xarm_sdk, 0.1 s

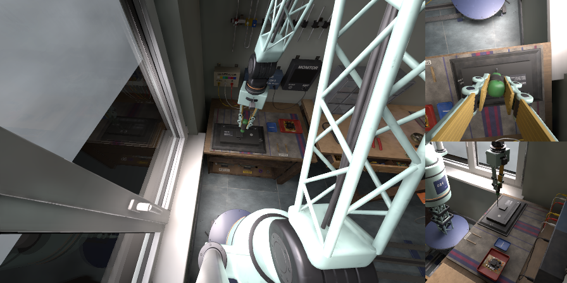R 599 81 246, 0 0 -100, 25 97 0, 31. Camera 49 216 882, 54 5 -84, 9 -100 0
arm.set_servo_cartesian([599.2, 80.7, 245.6, -179.9, -0.1, 165.2])
arm.set_gripper_position(147)

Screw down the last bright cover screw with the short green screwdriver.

arm.set_servo_cartesian([599.1, 80.9, 241.1, -179.9, -0.1, 169.5])
arm.set_gripper_position(0)
